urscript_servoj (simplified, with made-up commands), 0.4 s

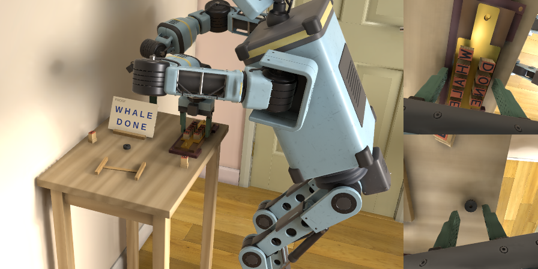R joints 124 15 -107 83 -83 76 -130, 545 -51 47, 0 -1 -100, 29 -96 1, 39. L joints 124 22 -108 125 -96 73 13, 350 51 33, 0 -2 -100, -100 1 0, 75. Torso joints 379. Base. Camera -129 1587 863, 25 -85 -46, -95 -31 5
right: servoj([2.1645, 0.2583, -1.8639, 1.4415, -1.4532, 1.3246, -2.2752])
right: rq_move(165)
left: servoj([2.1633, 0.3808, -1.8840, 2.1800, -1.6716, 1.2761, 0.2213])
left: rq_move(80)
set_torso([0.379])
set_base([0.000, 0.000, 0.0000])

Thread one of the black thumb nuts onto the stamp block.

right: servoj([2.1100, 0.2458, -1.8874, 1.4166, -1.4926, 1.2832, -2.2767])
right: rq_move(193)
left: servoj([2.2304, 0.4251, -1.8184, 2.2366, -1.6270, 1.3182, 0.3627])
